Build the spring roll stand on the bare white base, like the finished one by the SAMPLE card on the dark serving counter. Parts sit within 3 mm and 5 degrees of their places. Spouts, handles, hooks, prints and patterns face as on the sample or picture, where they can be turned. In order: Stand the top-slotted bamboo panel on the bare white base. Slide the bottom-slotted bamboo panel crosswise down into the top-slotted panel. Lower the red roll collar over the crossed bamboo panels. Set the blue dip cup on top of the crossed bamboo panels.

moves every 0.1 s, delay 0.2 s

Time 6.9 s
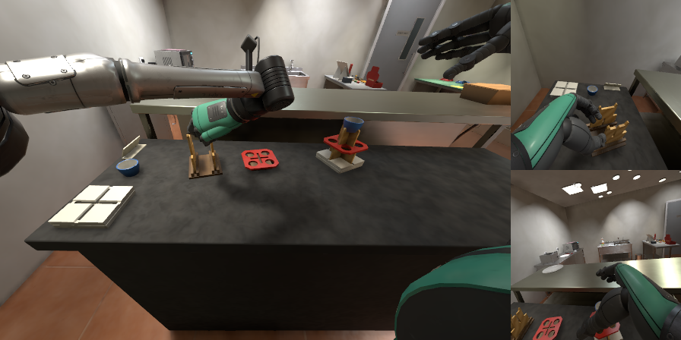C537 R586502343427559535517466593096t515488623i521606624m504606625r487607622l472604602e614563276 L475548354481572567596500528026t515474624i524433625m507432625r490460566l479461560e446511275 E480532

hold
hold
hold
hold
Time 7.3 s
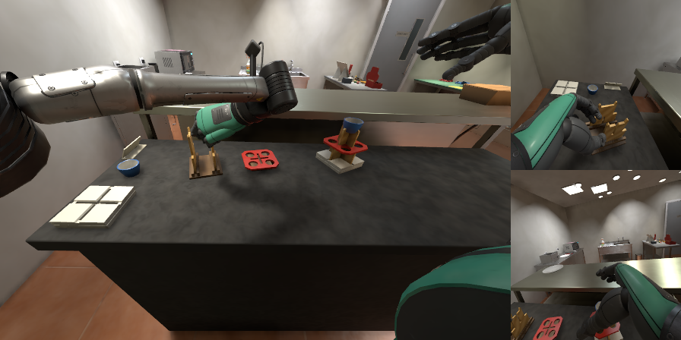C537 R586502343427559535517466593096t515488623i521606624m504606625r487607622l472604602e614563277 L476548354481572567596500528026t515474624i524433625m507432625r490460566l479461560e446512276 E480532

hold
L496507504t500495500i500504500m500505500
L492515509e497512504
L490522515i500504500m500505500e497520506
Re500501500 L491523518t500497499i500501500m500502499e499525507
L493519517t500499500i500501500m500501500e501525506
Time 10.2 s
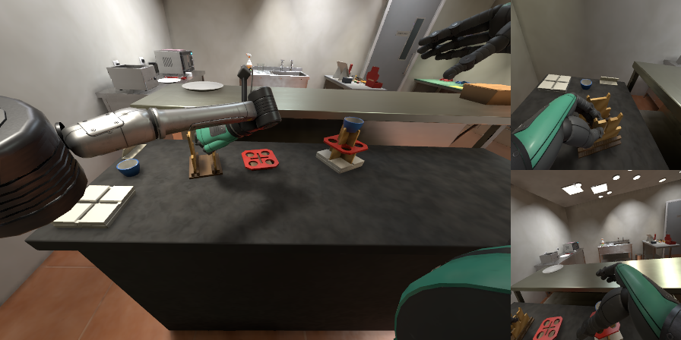C537 R586501342427559535517466592096t515488623i521606624m504606625r487607622l472604602e614563277 L471559363481572567596500528002t515461624i524445625m506445625r490460559l479461554e446523279 E480532

L502471476500502499500r500499498l500499498
L501471461500503499500
L499471453499505500500e470469486
L492475450499505500500t501489497r499498499l500499500e467460478
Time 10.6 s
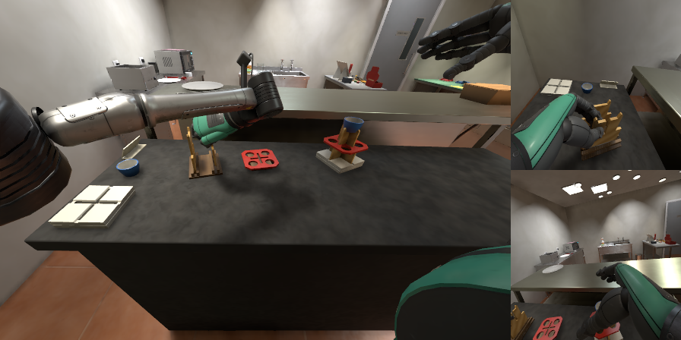C537 R586501342427559535517466593096t515488623i521606624m504606625r487607622l472604602e614563276 L472550356483572567597499526002t515461624i524444625m506445625r490459557l478459552e440516276 E480532

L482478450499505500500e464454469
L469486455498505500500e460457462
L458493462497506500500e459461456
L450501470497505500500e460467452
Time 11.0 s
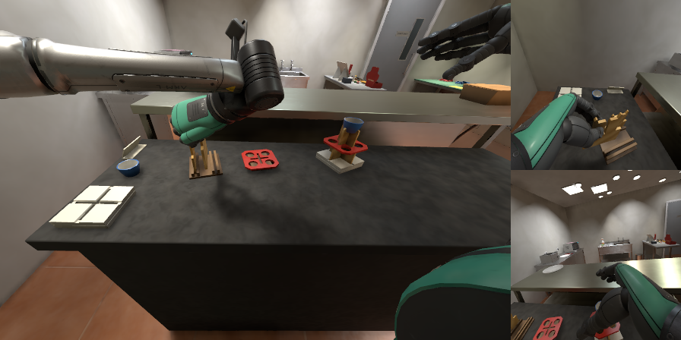C537 R586502343427559535517466593096t515488623i521606624m504606625r487607622l472604602e614563277 L468541337488572568598499518002t515461624i524444625m506445625r490457556l478458551e425500265 E480532

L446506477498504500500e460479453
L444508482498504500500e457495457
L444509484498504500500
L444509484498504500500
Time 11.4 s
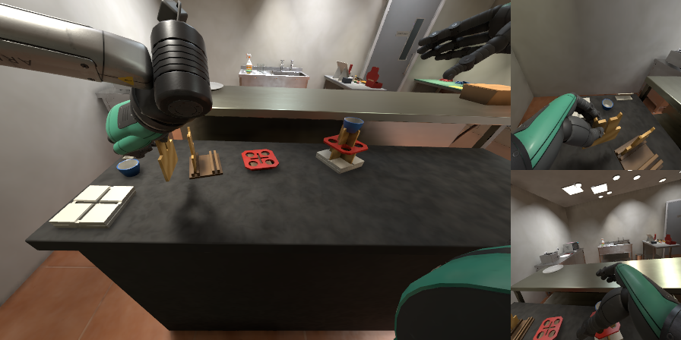C537 R586501343427559535517466593096t515488623i521606624m504606625r487607622l472604602e614563277 L448542326493574567599500511002t515461624i524444625m506445625r490457556l478458551e408491247 E480532

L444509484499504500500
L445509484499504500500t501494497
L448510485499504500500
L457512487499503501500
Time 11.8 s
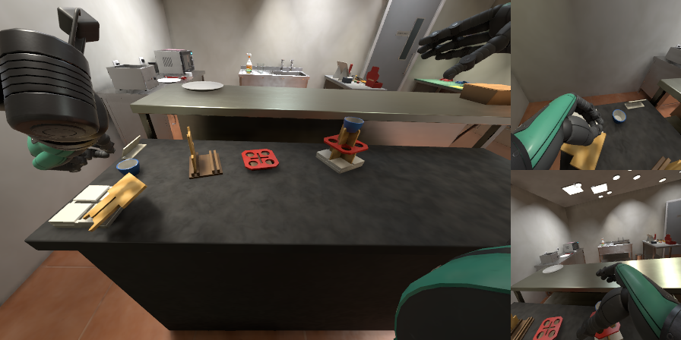C537 R586501342427559535517466593096t515488623i521606624m504606625r487607622l472604602e614563277 L428545320497575566600500505000t516456623i523447624m506448624r490457556l478458551e394496234 E480532

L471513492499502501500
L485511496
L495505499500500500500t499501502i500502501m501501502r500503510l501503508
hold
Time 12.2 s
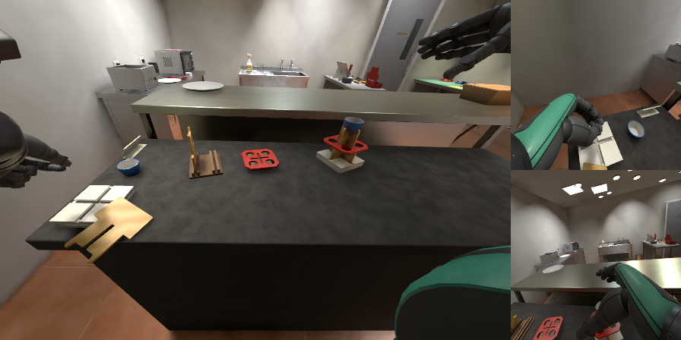C537 R586501342427559535517466592096t515488623i521606624m504606625r487607622l472604602e614563277 L411550315500576565600500500000t516456622i523447624m506448623r490457556l478458551e383508219 E480532

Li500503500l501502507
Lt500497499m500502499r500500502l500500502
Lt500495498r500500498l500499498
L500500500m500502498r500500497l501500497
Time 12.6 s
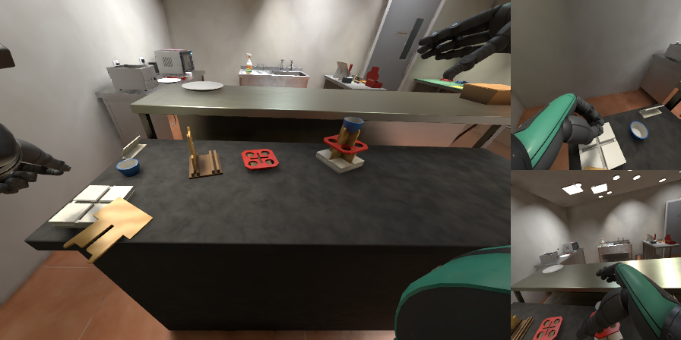C537 R586501342427559535517466592096t515488623i521606624m504606625r487607622l472604602e614563277 L410551315500576565600500500000t515458625i524448625m507449626r490460565l479461559e383508218 E480532

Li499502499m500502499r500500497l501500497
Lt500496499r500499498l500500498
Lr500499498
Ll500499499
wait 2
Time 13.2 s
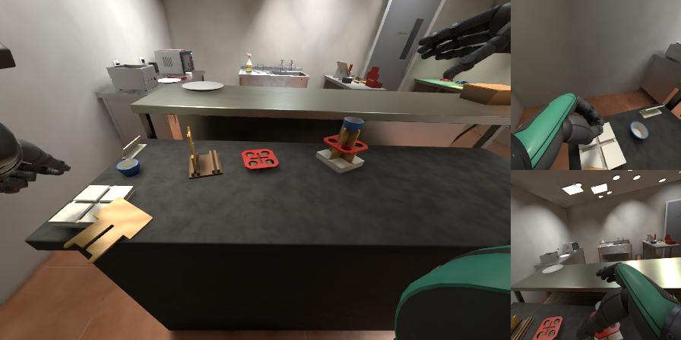C537 R586501342427559535517466592096t515488623i521606624m504606625r487607622l472604602e614563277 L410551315500576565600500500000t515457624i523448625m507449625r490459561l478460555e383508218 E480532

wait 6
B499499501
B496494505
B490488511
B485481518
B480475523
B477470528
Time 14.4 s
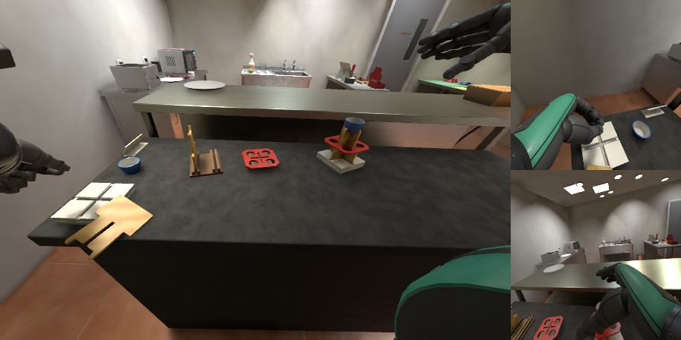C537 R586501343427559535517466593096t515488623i521606624m504606625r487607622l472604602e615563276 L410552315500576565600499500000t515457624i523448625m507449625r490459561l478460555e384508218 E480532

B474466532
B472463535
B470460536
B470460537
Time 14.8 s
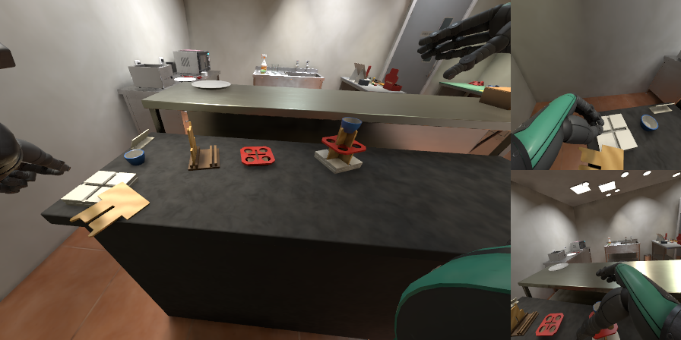C537 R586501342427559535517466592096t515488623i521606624m504606625r487607622l472604602e612563276 L410551315500576565600500500000t515457624i523448625m507449625r490459561l478460555e381508221 E480532

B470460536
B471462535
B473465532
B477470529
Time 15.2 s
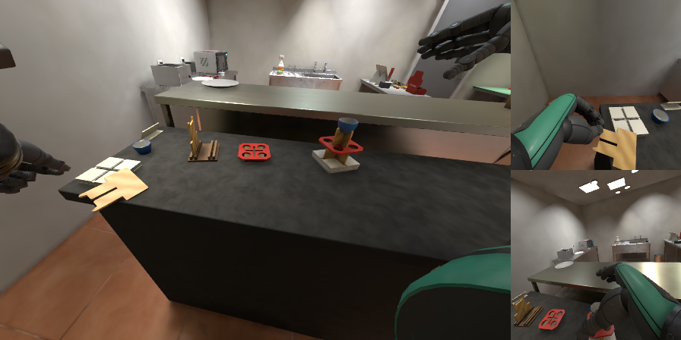C537 R586501342427559535517466592096t515488623i521606624m504606625r487607622l472604602e612563277 L410551315500576565600500500000t515457624i523448625m507449625r490459561l478460555e380508221 E480532

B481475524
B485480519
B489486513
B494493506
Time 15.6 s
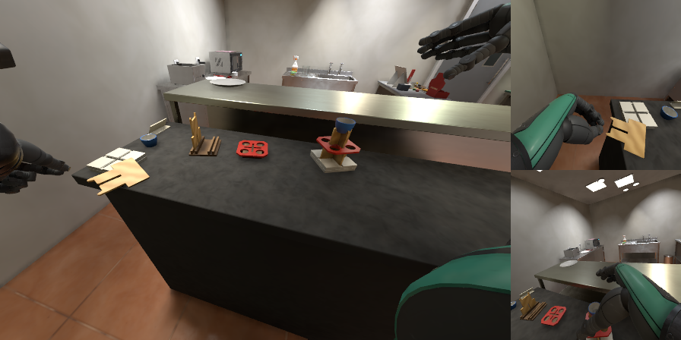C537 R586501342427559535517466592096t515488623i521606624m504606625r487607622l472604602e613563277 L410551315500576565600500500000t515457624i523448625m507449625r490459561l478460555e382508219 E480532

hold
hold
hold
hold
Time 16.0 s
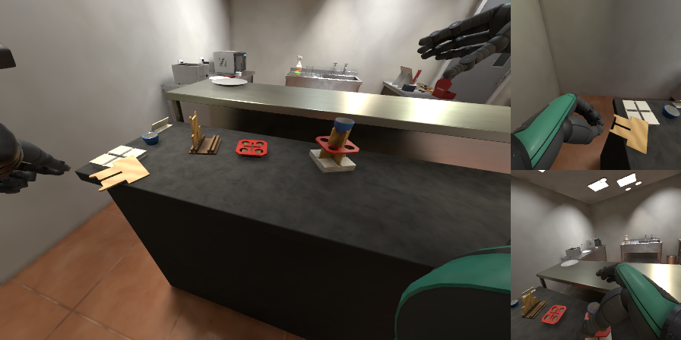C537 R586501342427559535517466592096t515488623i521606624m504606625r487607622l472604602e614563277 L410551315500576565600500500000t515457624i523448625m507449625r490459561l478460555e383508219 E480532

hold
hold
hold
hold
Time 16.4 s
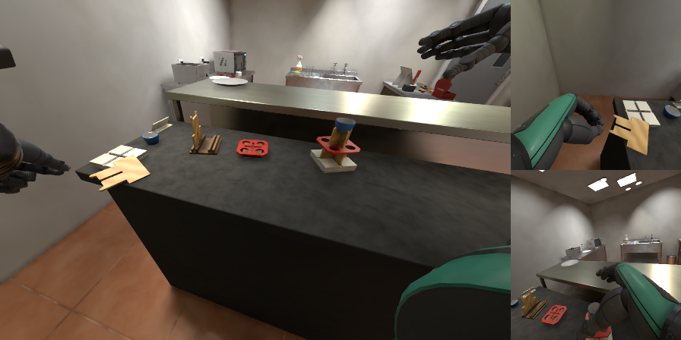C537 R586501342427559535517466592096t515488623i521606624m504606625r487607622l472604602e613563277 L410551315500576565600500500000t515457624i523448625m507449625r490459561l478460555e382508218 E480532

L498503500501500496500
L497506500503499493500t500499499i500499500m500499500
L495510499505498488500t500507500i501493500m500492500r500500502l500500502
L493512499507498485500t500514500i502485501m501486500r500499503
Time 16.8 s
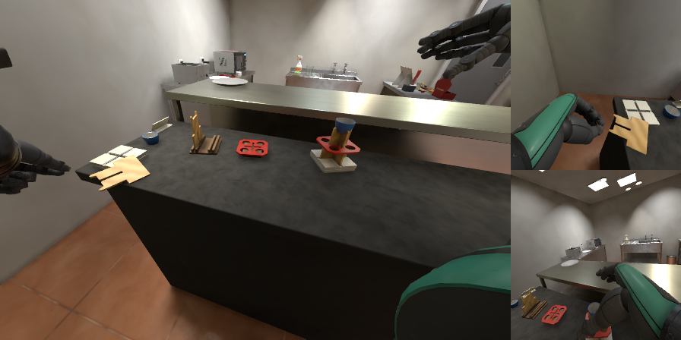C537 R586501342427559535517466593096t515488623i521606624m504606625r487607622l472604602e614563277 L410552315502575566600497500000t515457624i523448625m507449625r490459561l478460555e382509218 E480532

L492514499508498483500t499515500i500487500m500486500r500499503
L492515499508498483500r500500502l500500502
L493515498508498483500m499496500
L493515499507498483500r500501501
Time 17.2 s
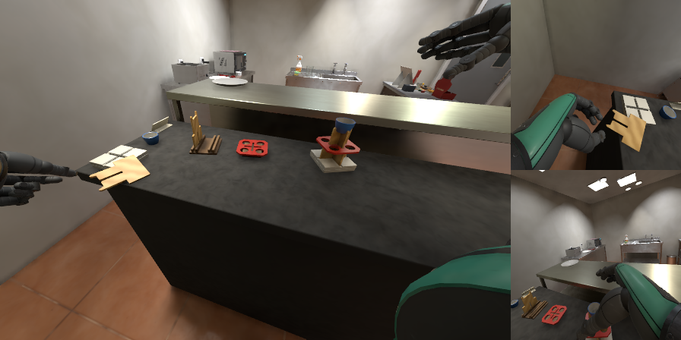C537 R586501342427559535517466592096t515488623i521606624m504606625r487607622l472604602e614563277 L408557315515567573597476502021t515471624i524434625m507435625r490458564l478460557e379516212 E480532

L493515499507498482500r500501501
L493515500508498482500l501501501
L493515500508498483500r500501501
L493516500507498483500
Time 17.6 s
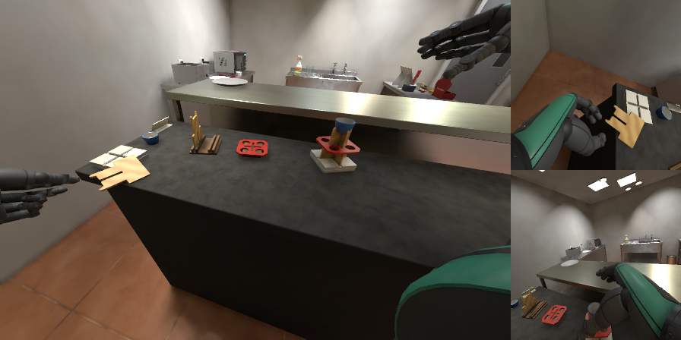C537 R586501342427559535517466592096t515488623i521606624m504606625r487607622l472604602e614563277 L405563315529552580587450501025t515473624i524433625m506433625r490459565l478460559e377527201 E480532

L494516501507498483500
L494516503508498483500
L494516504508498483500
L494517504508498482500
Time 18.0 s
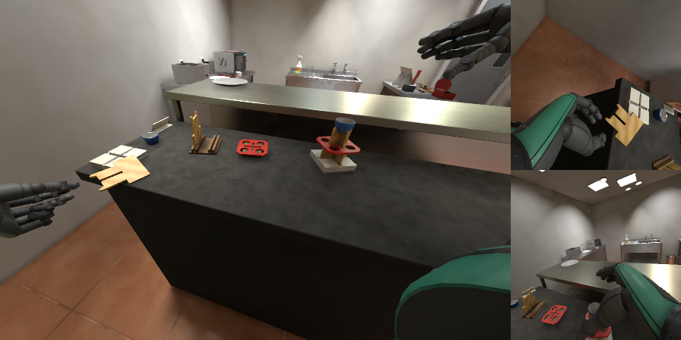C537 R586501342427559535517466592096t515488623i521606624m504606625r487607622l472604602e614563277 L403569316537535586572431497025t515473624i524433625m506433625r490460566l479461559e377533195 E480532

L495517505507498482500
L495517506507498483500
L495517508508498483500
L495518509508498483500
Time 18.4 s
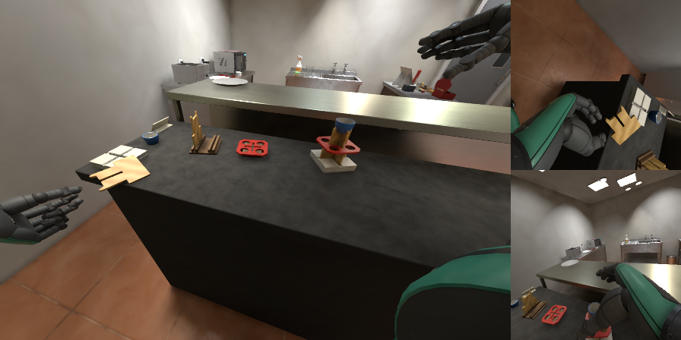C537 R586501342427559535517466592096t515488623i521606624m504606625r487607622l472604602e614563277 L401575318541516590553416491025t515473624i524433625m506433625r490460566l479461559e377537192 E480532

L496518509507498483500
L497516509507498484500
L498513508506499487500
L499510506504499491500
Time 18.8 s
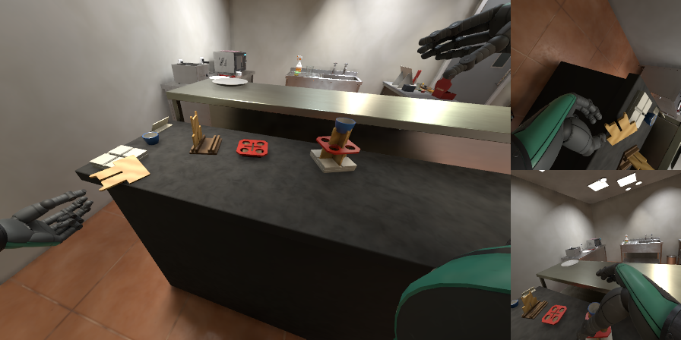C537 R586501342427559535517466592096t515488623i521606624m504606625r487607622l472604602e614563277 L399581322540497592532407483025t515473624i524433625m506433625r490460566l479461559e377537194 E480532

L499505504
hold
L500499500500500500500
hold
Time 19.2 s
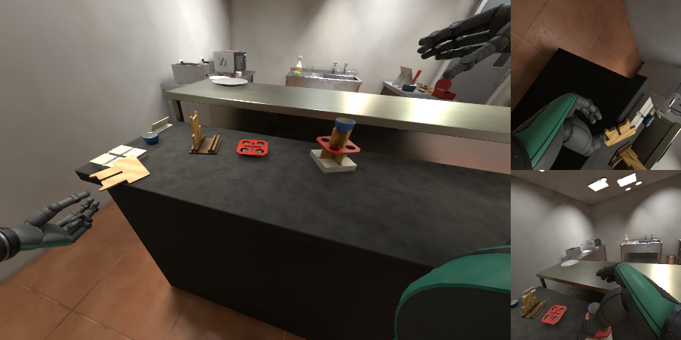C537 R586501342427559535517466592096t515488623i521606624m504606625r487607622l472604602e614563277 L399584324539490592525405480025t515473624i524433625m506433625r490460566l479461559e377537196 E480532

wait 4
L502498507t500499500i500501500m500501500
L505496514501500499500t501496500m500502500r500500499e499500514
L508496519t500499500r500499500e498501518
L508497518t500499500
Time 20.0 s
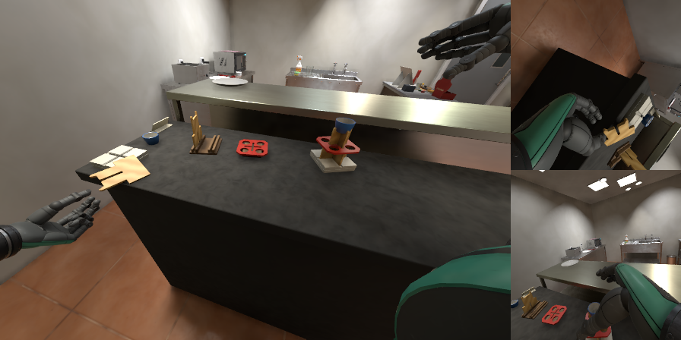C537 R586501342427559535517466592096t515488623i521606624m504606625r487607622l472604602e614563277 L400583327539490592525405479023t515472624i524434625m506434625r490460566l479461559e376537199 E480532

L507497517t500496499i500503499m500503499r500500499l500500499
L506497516t500501500i500499500m500499500r500501500l500500501
L505498514t500497500i500501500m500501500r500500499l500500499
L505498511t501494499i500502500m500503499r500500497l501500497
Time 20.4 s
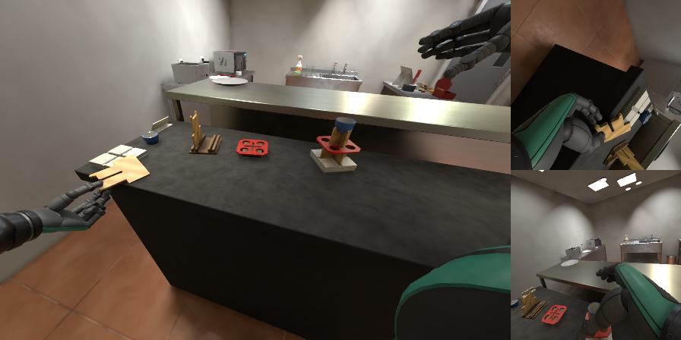C537 R586501342427559535517466592096t515488623i521606624m504606625r487607622l472604602e614563277 L403582333539489592524405479019t515469624i524435625m506436625r490460565l478461559e376537206 E480532

L503499506l501500497
Lt500502501i500500501m500500501r500500502l500500501
Lr500500502l500500502
Lt499502501i500501500m500500501r500500503l500500503
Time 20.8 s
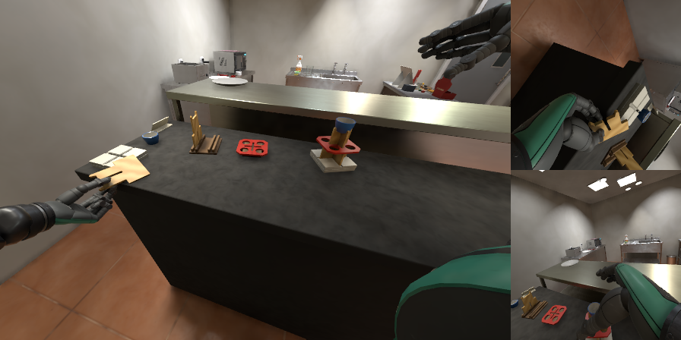C537 R586501342427559535517466592096t515488623i521606624m504606625r487607622l472604602e614563277 L404581336539489592524405479012t516465623i524437625m506438624r490460563l479461557e376537209 E480532

Lt500496500i500506500m500505500
Lt500495500
Lt500496500i500505500m500505500
Lt500496500i500506500m500505500
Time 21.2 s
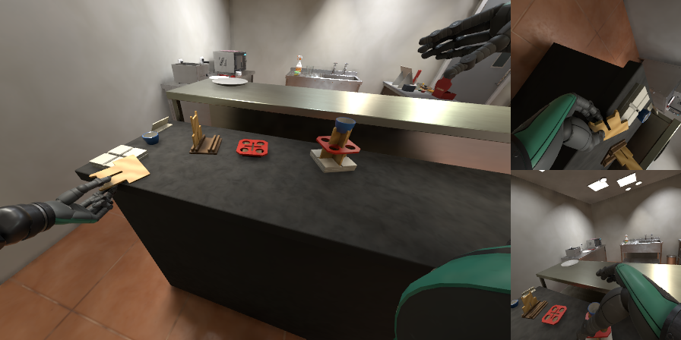C537 R586501342427559535517466592096t515488623i521606624m504606625r487607622l472604602e614563277 L404581336539489592524405479010t515465624i524440626m506441625r490460566l479461560e376537209 E480532

Lt500496500i500506500m500505500
Lt500496500i500506500m500505500
Lt500498499i499502499m500501499
Lt500493497i499503498m500502498r500499498l500500498
